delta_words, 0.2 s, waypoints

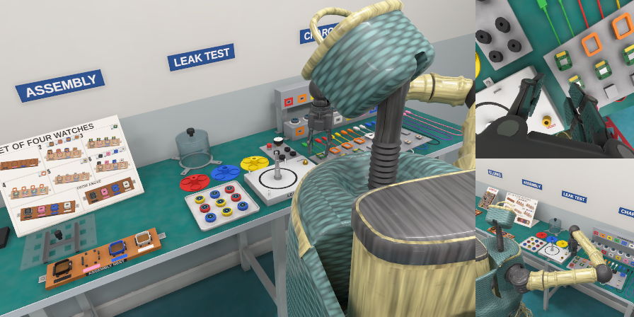R 236 599 1102, -2 100 6, 94 4 -33, 47. Base. Camera 1459, -5 49 87, 99 11 0

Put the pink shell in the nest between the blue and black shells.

R right 15 down 3 near 11 ccw 9 tipright 1
